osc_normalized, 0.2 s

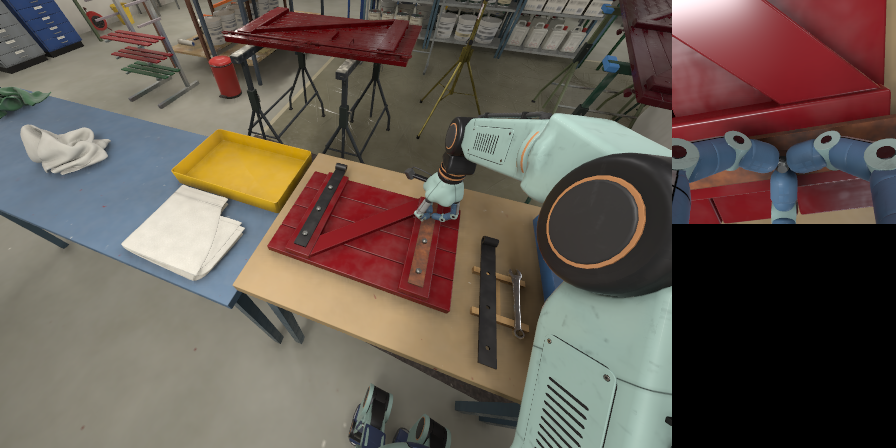R 527 201 46, -1 0 -100, 83 -56 -1, 8, tips 0 -13 132, 10 5 132, -10 6 133. Base. Camera 40 244 582, 52 27 -81, 46 -89 0

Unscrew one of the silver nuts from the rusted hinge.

[-0.002, 0.000, 0.001, 0.012, 0.002, 0.719, 1.00, 0.000, 0.000, 0.000, 0.000, 0.000, 0.000, 0.000, 0.000, 0.000, 0.000, 0.000, 0.000]
